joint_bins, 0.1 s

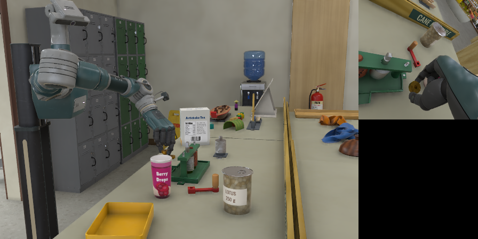R joints 113 60 -122 124 56 -84 109, 493 -257 107, 1 -1 -100, 75 -66 1, 12, tips 15 28 124, 15 64 126, 6 45 63, -10 43 56, -22 42 51. Torso joints 598. Camera 632 -1359 414, -8 98 -18, 100 8 -2

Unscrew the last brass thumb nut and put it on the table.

123 126 128 131 128 120 145 0 128 125 129 127 130 129 128 128 128 128 128 128 128 128 128 128
